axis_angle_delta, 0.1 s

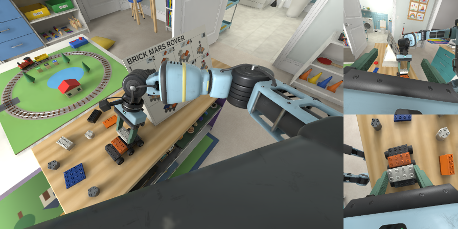R 455 75 83, -24 44 -86, 88 48 0, 62. L 444 311 341, 28 -96 -7, -96 -27 -10, 110. Base. Camera 181 -21 544, 54 -17 -82, -30 -95 0

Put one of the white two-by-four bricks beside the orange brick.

right position: -0.2 0.2 -1.1; rotation: 0.07 -0.15 -0.99 0.1; gripper: 5.3
left position: 0.0 0.0 0.0
base: 0.0 0.0 0.0
